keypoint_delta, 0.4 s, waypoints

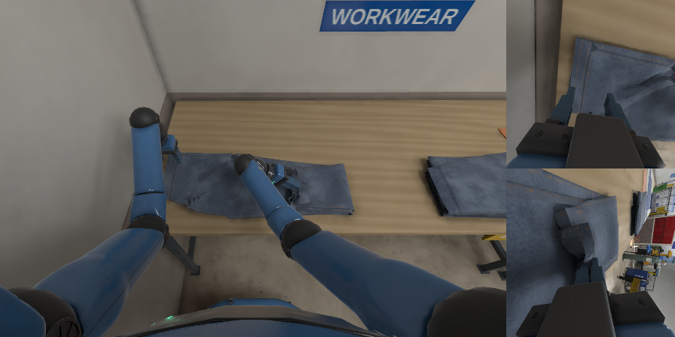R 157 750 450, 82 58 0, 58 -82 0, 7. L -306 684 523, 0 99 14, 100 -1 0, 57. Base. Head 0 55. Camera 1600, 0 82 57, 100 0 0

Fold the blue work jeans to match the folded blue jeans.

R497501500484524500518474500 L500500500 B500500500 E501500
